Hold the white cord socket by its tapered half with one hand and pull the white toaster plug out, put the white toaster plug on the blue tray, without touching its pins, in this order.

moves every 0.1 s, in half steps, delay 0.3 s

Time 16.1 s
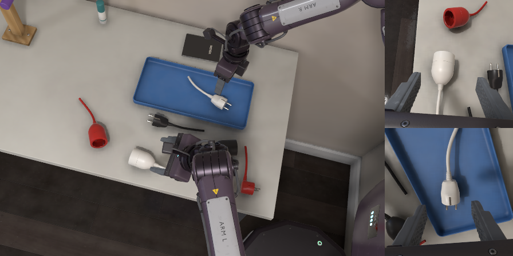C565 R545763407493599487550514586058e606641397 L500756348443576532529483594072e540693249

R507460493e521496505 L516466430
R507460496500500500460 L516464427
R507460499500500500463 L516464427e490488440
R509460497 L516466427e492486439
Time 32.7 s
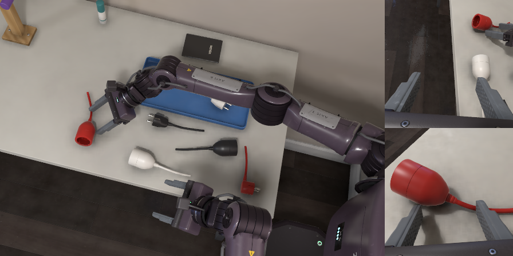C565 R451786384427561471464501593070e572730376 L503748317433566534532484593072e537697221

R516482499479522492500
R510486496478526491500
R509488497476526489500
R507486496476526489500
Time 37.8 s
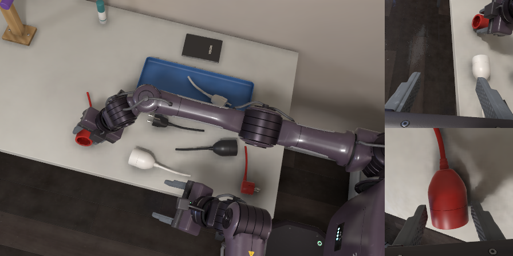C565 R446782370446584503581553477057e562723355 L503748317433566534532484593072e537697221

hold
hold
R509496497500500500488
hold
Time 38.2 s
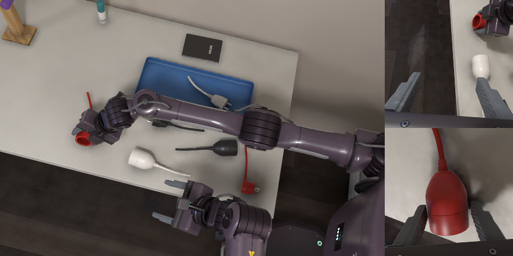C565 R445784370446584503582553477057e562724355 L503748317433566534532484593072e537697221

hold
R509498497
hold
hold
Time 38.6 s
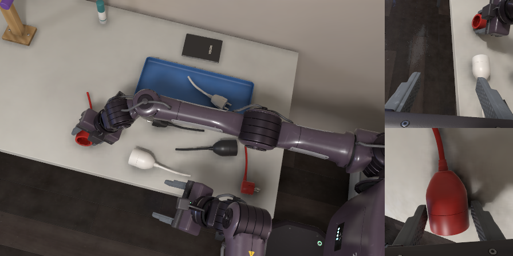C565 R445784370446584503582553477057e562724355 L503748317433566534532484593072e537697221

hold
R510498496501500501494
hold
hold
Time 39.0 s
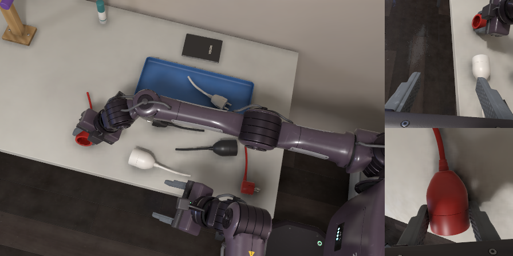C565 R445784370446584503582553477050e562724355 L503748317433566534532484593072e537697221

hold
hold
R509494497504494496500
R510490499510488493500e497498491
R517488495517484489500e499508493
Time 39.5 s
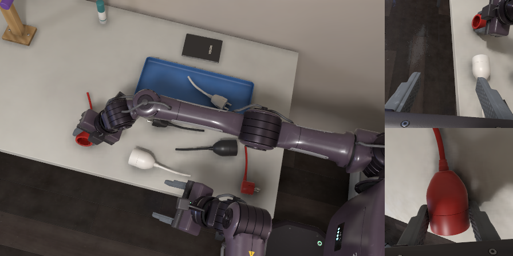C565 R445784369446584503581553477049e562725355 L503748317433566534532484593072e537697221

R524488494520480486500e500514494
R527490491520478484500e502510496
R528494492520478484500e499510490
R529498492520478484500e499508490
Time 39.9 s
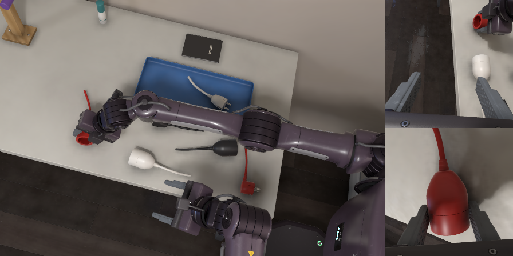C565 R446783369451587506587549491049e562725354 L503748317433566534532484593072e537697221

R528496492519478485500e499506493
R530496491513482488500
R530500491509488492500
R526508492
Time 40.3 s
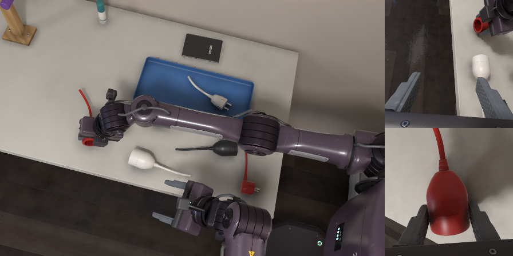C565 R451782368461591512592538513049e562728353 L503748317433566534532484593072e537697221

R519512493
R510510496
R506504497
hold
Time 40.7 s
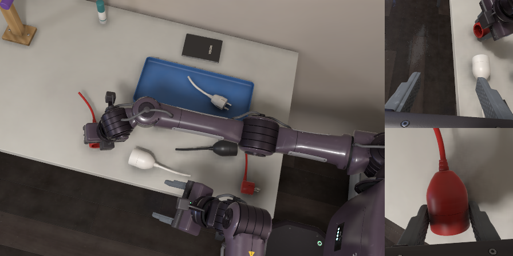C565 R455783367464592515592532522049e564735355 L503748317433566534532484593072e537697221

hold
hold
R507498499500500500510
R506498497500500500507
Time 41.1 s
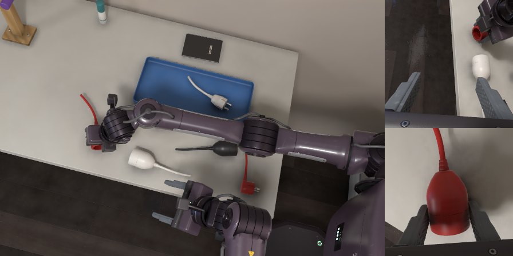C565 R456785367464592515592532522049e564735355 L503748317433566534532484593072e537697221

R504498499
hold
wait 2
R506496497
R502494496
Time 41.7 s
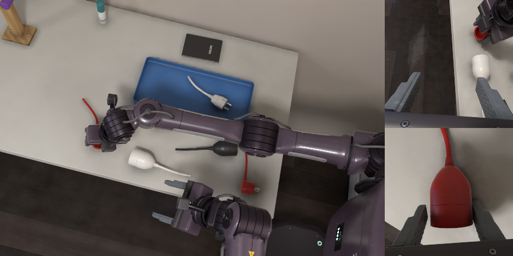C565 R456785367464592515592532522056e564735355 L503748317433566534532484593072e537697221

R497490494498500504500
R497486494498500507500
R500488497498500507500
R500486497498500507500
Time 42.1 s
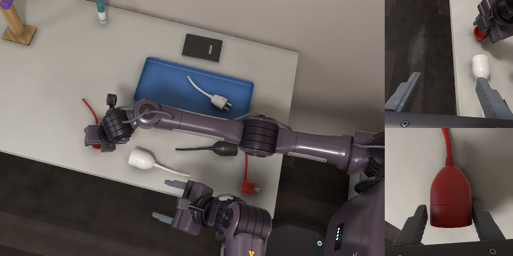C565 R455784366463592514592533522056e563734355 L503748317433566534532484593072e537697221

R497486497498500507500
R496484496498500507500
R496484496498500507500
R494488497498500507500
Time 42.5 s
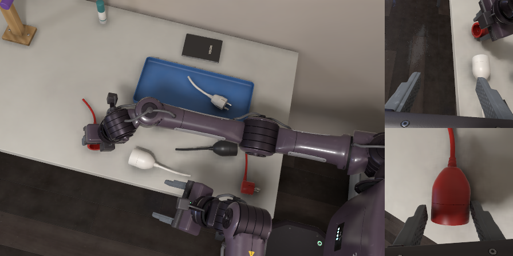C565 R453781366458590513590538521056e564736356 L503748317433566534532484593072e537697221

R494490497498500507500
R497490497500500506500
R499492496
R499492496500500503500
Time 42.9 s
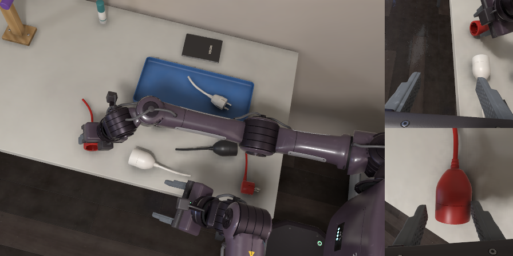C565 R451779365454588512588543521056e565737356 L503748317433566534532484593072e537697221

R499492496498500504500
hold
hold
hold
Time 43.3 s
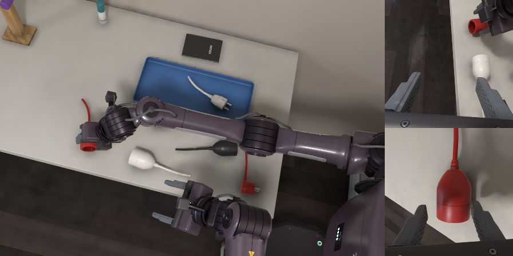C565 R450778365452587512587546520056e565737356 L503748317433566534532484593072e537697221

hold
hold
R503498500
hold
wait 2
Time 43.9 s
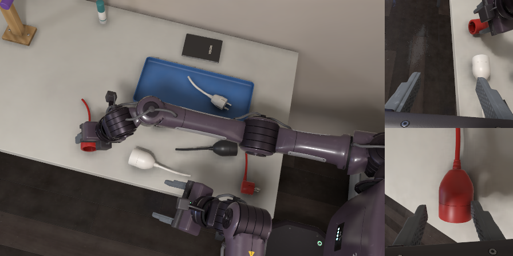C565 R450778365451587512587546520056e565737356 L503748317433566534532484593072e537697221

R506496497
R509496497
hold
R508496500
R510496499
R511496500
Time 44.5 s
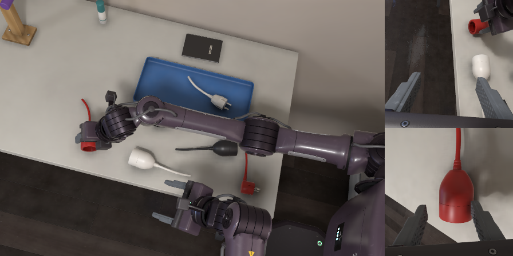C565 R450777365451587512587546520056e565737356 L503748317433566534532484593072e537697221

R511496500
R511496500
hold
hold
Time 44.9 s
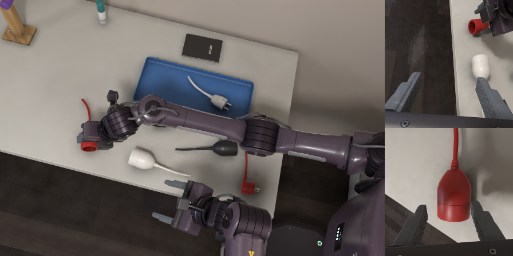C565 R451777365451587512587546520056e566739357 L503748317433566534532484593072e537697221

hold
hold
R511484497
R521470499500500500524
R534454498
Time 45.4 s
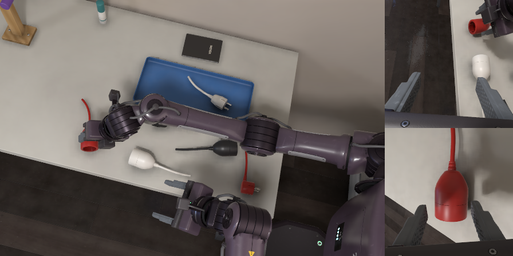C565 R452777366451587512587546520056e566740357 L503748317433566534532484593072e537697221

R544438497
R548432498
R545434498
R537450498
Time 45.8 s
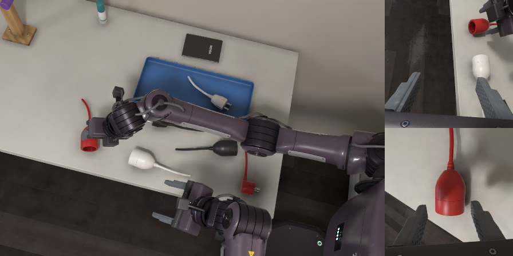C565 R457769366451586512586546520056e568744358 L503748317433566534532484593072e537697221

R526466498 L501500499
R514482498
hold
hold
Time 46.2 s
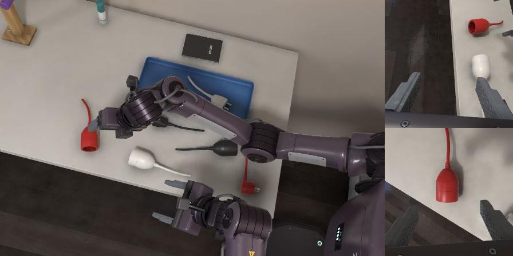C565 R465757366451586512586546520080e567746354 L503748317433566534532484593072e537697221

hold
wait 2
R500496497
hold
hold
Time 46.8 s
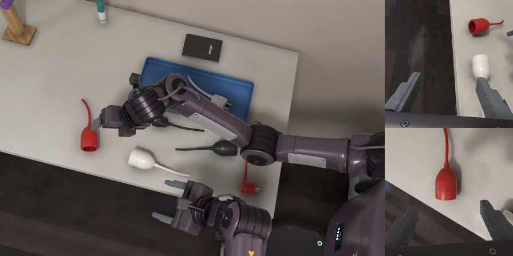C565 R466755366451587512587546520080e567746354 L503748317433566534532484593072e537697221

hold
hold
hold
hold
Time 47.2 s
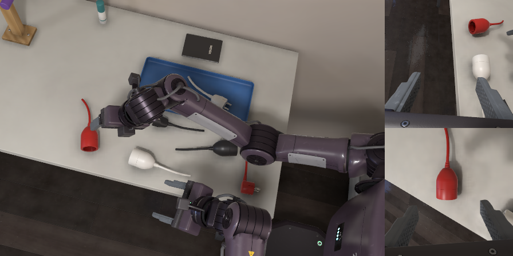C565 R466755366451587512587546520080e567745354 L503748317433566534532484593072e537697221

hold
hold
hold
hold
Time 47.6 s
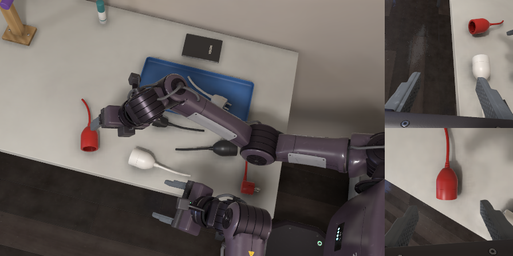C565 R466755366451587512587546520080e567745354 L503748317433566534532484593072e537697221

hold
hold
hold
hold
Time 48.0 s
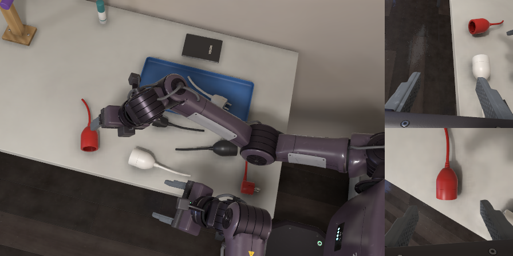C565 R466755366451587512587546520080e567745354 L503748317433566534532484593072e537697221

done
